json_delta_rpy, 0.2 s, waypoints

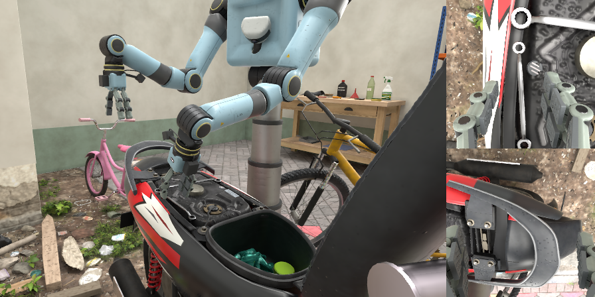R 515 -241 926, 0 0 -100, 0 -100 0, 104. L 508 84 751, -2 -43 -90, -100 8 -1, 48. Camera 946 731 1057, -68 -70 -22, -72 69 3

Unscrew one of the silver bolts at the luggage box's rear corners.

{"right": {"position": {"x": 0.0, "y": 0.0, "z": -0.2}}, "left": {"position": {"x": 1.0, "y": 16.9, "z": 8.9}, "rotation": {"roll": 1.8, "pitch": -6.6, "yaw": -16.5}, "grip": 0.58}}
